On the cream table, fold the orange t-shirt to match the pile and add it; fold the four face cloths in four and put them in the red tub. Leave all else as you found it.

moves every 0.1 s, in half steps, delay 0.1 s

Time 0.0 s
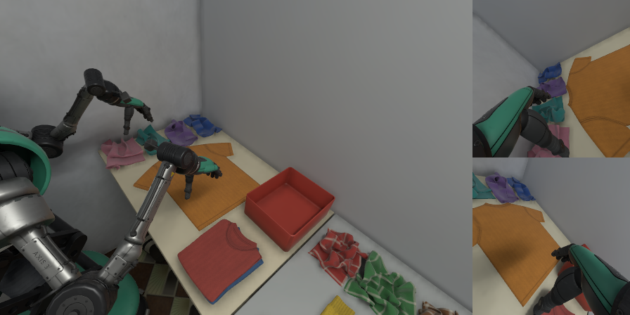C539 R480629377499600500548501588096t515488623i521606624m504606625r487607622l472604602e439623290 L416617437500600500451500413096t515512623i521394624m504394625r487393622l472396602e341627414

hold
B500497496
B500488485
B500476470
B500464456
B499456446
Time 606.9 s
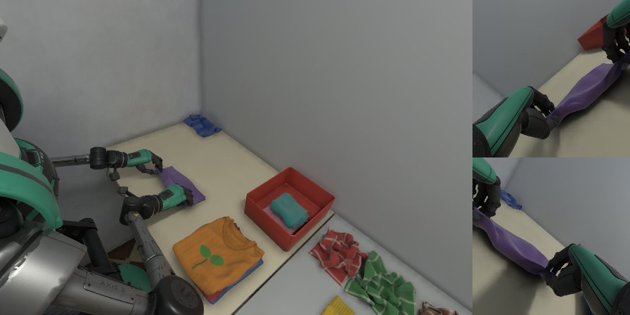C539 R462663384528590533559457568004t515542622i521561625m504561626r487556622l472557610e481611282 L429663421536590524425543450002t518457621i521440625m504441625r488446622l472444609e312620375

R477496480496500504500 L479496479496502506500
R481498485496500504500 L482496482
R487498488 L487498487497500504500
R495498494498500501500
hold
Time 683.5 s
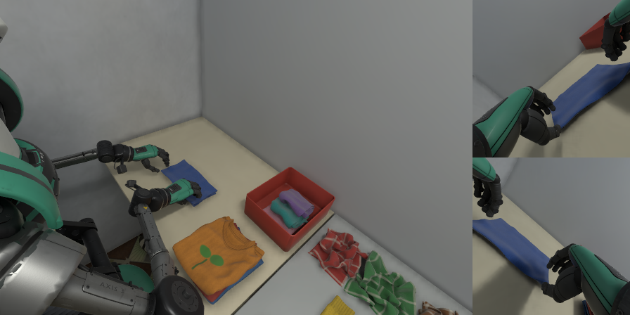C539 R468659388524593529559462571030t515524624i521569625m504569625r487570622l472572609e483608282 L434659427532592521423539449030t515476624i521431625m504430625r487430622l472428609e322627371

R497480499494494505500t500498500i500502500 L496478502496500506500t500501500
R500486504496490504500t500498500i500502500m500502500r500502500l500502500 L496486504497500504500t500503500i500497500m500498500r500497500l500497500
R500488509496486504500t500498500i500502500l500502500 L494486510497498504500m500498500
R499484512493480504500t500497500i500502500m500502500r500502500l500502500 L491482513497498504500t500503500i500498500m500498500r500498500l500498500
R501480515493474504500t500497500i500503500m500503500r500503500l500503500 L488478517497496504500t500504500i500496500m500496500r500496500l500496500
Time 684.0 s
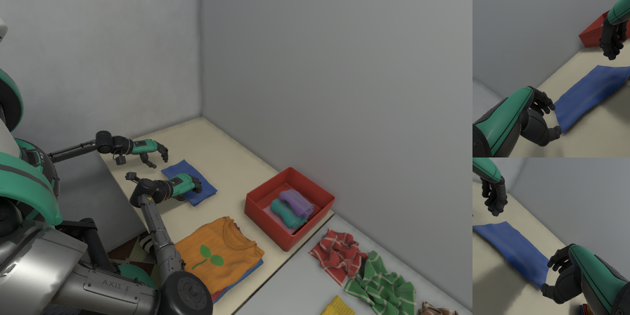C539 R467654389518595526554468578036t515522624i521572625m504572625r487573622l472575609e486604282 L433654428528594518422533448035t515478624i521428625m504428625r487427622l472425609e322626375

R502478517491468504500r500502500 L487476518496496506500t500502500i500498500m500497500r500498500l500498500
R501478520489466505500t500496500i500503500m500503500r500504500l500504500 L484472521496496506500t500506500i500495500m500494500r500495500l500495500
R499478521489464505500t500498500r500502500l500502500 L483470524496496506500t500502500i500498500m500498500r500498500l500498500
R498480523489464505500t500496500i500504500m500504500r500504500l500504500 L483472524496496504500t500507500i500493500m500494500r500493500l501495500
R498480523489462505500t501498500i500502500m500502500r500502500l500502500 L483474524496496504500t500502500i500498500m500498500r500498500l500498500
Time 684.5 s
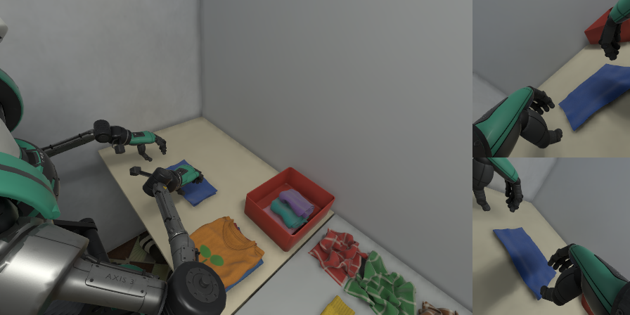C539 R467649394508597521531478593044t514517624i521576626m504576625r487577622l472579609e491595284 L429648433523596516422528444046t515483624i521423625m504423625r487422622l472420609e322625380

R498484523490464503500t501496500i500504500m500504500r500504500l500503500e521454525 L484474521497496504500t501507500i500493500m500493500r500493500l500493500
R499490521492466502500t500498500i500502500m500502500r500502500 L483478520497496504500t501502500i500499500m500498500r500499500l500498500
R497496521494468501500t500497500i500503500m500503500r500503500l500503500 L483480520499496503500t500507500i500494500m500494500r500494500l500493500
R496498524494468501500 L485482519499496503500t500502500i500498500m500498500r500498500l500499500
R495500527494468501500t500497500i500503500m500503500r500503500l500503500 L485482519t500507500i500493500m500493500r500493500l501497500
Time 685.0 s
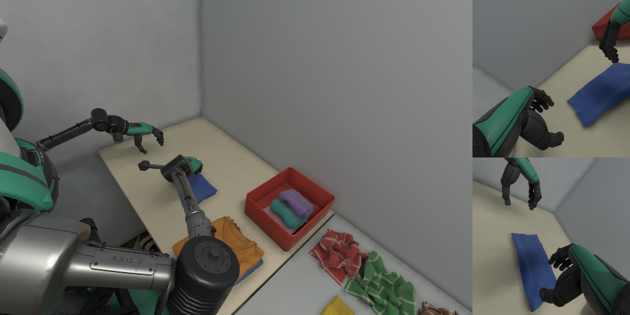C539 R466647399500599514502486599052t515513624i521581626m504581625r487581622l472583609e495586291 L424642438519597515423524441060t515491624i521416626m504416625r487415622l472412609e321624384

R496500529493466499500m500502500 L483484520498498501500t500502500i500498500m500498500r500498500l501500500
R495502530493464499500t500497500i500503500m500503500r500502500l500502500 L481484521499496503500t500507500i500493500m500493500r500493500l500492497
R495502530493464499500r500502500 L481482521t500503500i500498500m500498500r500498500l499495498
R495504531495464498500t500497500i500502500m500502500r500502500l500502500 L482482522498496501500t500508500i500493500m500493500r500493500l499492497
R495504531495464498500i500502500m500502500r500502500 L481484521t500503500i500498500m500497500r500497500l499496498
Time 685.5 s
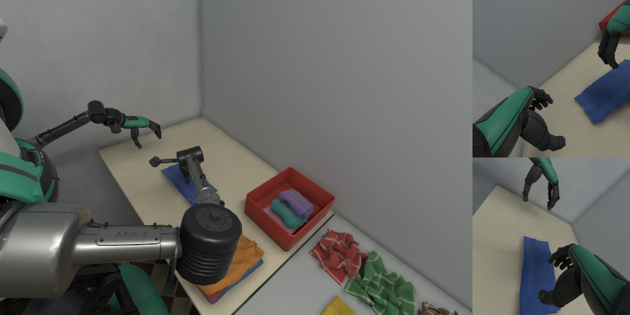C539 R464648406497600508471492596059t515510624i521584626m504584625r487585622l472587609e495579303 L420638443517597514424523439073t515497624i521409626m504409625r487409622l473410609e320623387

R493504530495464498500t500498500i500502500m500502500r500502500l501501500 L483484520500496500500t500507500i500493500m500493500r500492500l500493497
R492502529496466497500t500498500i500502500m500502500r500502500l501502500 L484486517t500503500i500497500m500497500r500497500l500496498
R493504526496470497500t500498500r500502500 L486486516499498503500t500507500i500494500m500492500r500493500l500494497
R494504523496472497500t500498500i500502500m500502500r500502500 L486488516499498503500t500503500m500497500r501497500l500497499
R495502521496476497500m500501500 L489490514t500505499i500494499m500494500r501494500l500496498
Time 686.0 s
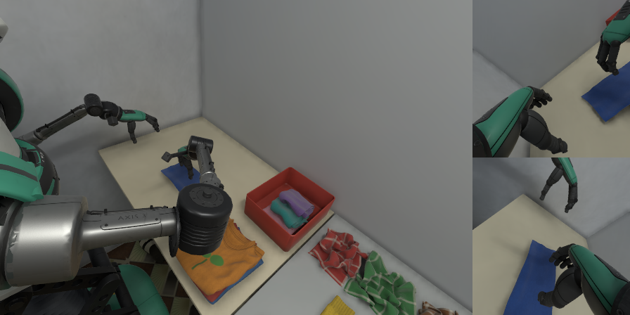C539 R463649413498600503445496583065t515507624i521587626m504587625r487587622l473590609e490582314 L416634448516598514426521437092t515507625i521400626m504400626r487400622l472400605e319621390

R495502516498480496500i500501500 L490494512500498500500i500497499
R496502511499488498500 L493494508i500497499l500498499
R499502507500492500500 L496496504
R500500504500496500500 Li500499500
hold
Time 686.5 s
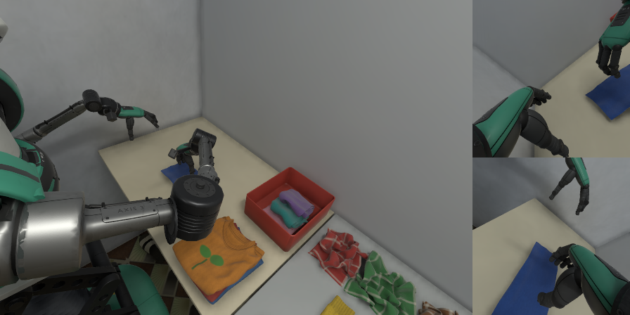C539 R462649416498600501434498575067t515506624i521588626m504588625r487588622l473590609e487584319 L414633450516598514426521436096t515510624i521396625m504396625r488395622l472397603e318621390

hold
hold
hold
R499514503e496500506
R497528508
R495544512
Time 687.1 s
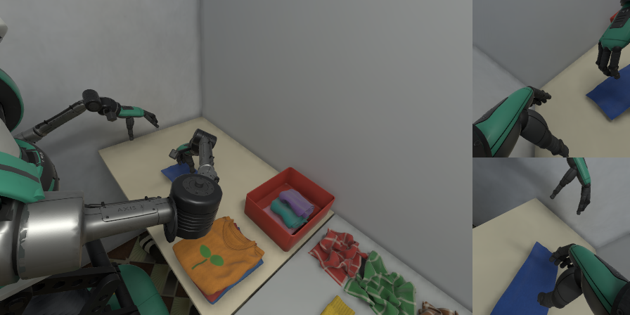C539 R462652417499600501434498575067t515506624i521588626m504588625r487588622l473590609e486584320 L414633450516598514426521436096t515510624i521396625m504396625r488395622l472397603e318621390

R495552512
R496550509
R497542504
R498536501 L499498498
R500534500
